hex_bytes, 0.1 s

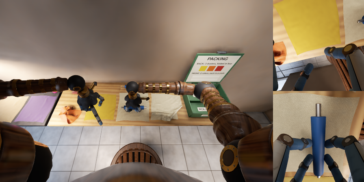R -24 819 382, 0 100 0, -71 0 -70, 46, tips 0 -34 176, 31 2 175, 2 31 175, -32 -2 175. L -304 705 331, 0 100 0, 87 0 50, 49, tips 0 35 179, 146 0 158, 0 -34 179, -146 0 157. Base. Head 0 56. Camera 872, 0 83 56, 100 0 0

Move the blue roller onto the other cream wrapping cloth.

80F82D835800800800D6D800800800800800800800800800800800800800800800800800800BFD800800800800800800800800800800800800800800800800800
